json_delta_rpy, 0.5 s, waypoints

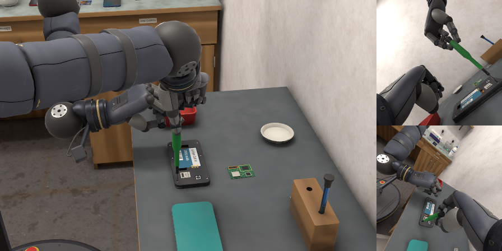R 436 -164 1021, 1 3 -100, 0 100 3, 2, tips 11 34 124, 16 58 125, 6 45 63, -10 43 56, -22 42 51. L 428 -50 955, 84 25 -49, -51 3 -86, 0, tips 21 -44 80, 18 -48 125, 6 -43 74, -10 -40 67, -22 -39 60. Base. Camera 509 -868 1489, -6 83 -56, 100 7 -1

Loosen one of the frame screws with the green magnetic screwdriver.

{"right": {"position": {"x": 0.1, "y": -0.6, "z": -4.9}, "rotation": {"roll": -0.1, "pitch": 0.5, "yaw": 12.5}, "grip": 0.00, "thumb": {"thumb_x": 8.0, "thumb_y": 28.0, "thumb_z": -12.0}, "index": {"index_x": 6.0, "index_y": -28.7, "index_z": -14.7}, "middle": {"middle_x": -0.1, "middle_y": -0.5, "middle_z": 0.6}, "ring": {"ring_x": -0.3, "ring_y": -0.5, "ring_z": -0.3}, "little": {"little_x": 0.3, "little_y": 0.0, "little_z": -0.1}}, "left": {"position": {"x": 0.9, "y": -0.2, "z": -0.5}, "rotation": {"roll": 0.0, "pitch": 0.1, "yaw": 0.0}, "thumb": {"thumb_x": 0.1, "thumb_y": 0.3, "thumb_z": -0.5}, "index": {"index_x": -0.4, "index_y": 0.6, "index_z": -0.4}, "middle": {"middle_x": 0.0, "middle_y": 0.2, "middle_z": 0.5}, "ring": {"ring_x": 0.0, "ring_y": 0.0, "ring_z": -0.1}, "little": {"little_x": 0.3, "little_y": -0.2, "little_z": 0.1}}, "base": {"forward": 1.1, "left": 0.0, "turn_left": 0.0}}
